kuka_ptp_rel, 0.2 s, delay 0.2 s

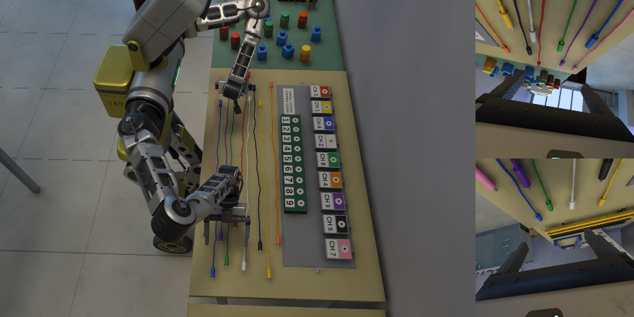R joints 106 61 -141 129 54 -102 -20, 311 -414 109, 4 -74 -67, 100 5 1, 110. L joints 97 22 -128 127 89 -103 19, 263 236 109, -5 74 -67, -100 -7 0, 110. Torso joints 430. Base. Camera 381 -786 1205, -5 52 -85, 99 11 0

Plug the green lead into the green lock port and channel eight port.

R: PTP_REL {A1 -3.34, A2 -0.68, A3 1.29, A4 -1.26, A5 -1.39, A6 0.04, A7 0.90}
R: GRIP(70.0)
L: PTP_REL {A1 -1.30, A2 -0.49, A3 -0.80, A4 -1.09, A5 -1.20, A6 0.62, A7 0.77}
L: GRIP(70.0)
SET_torso({t1 2.2})
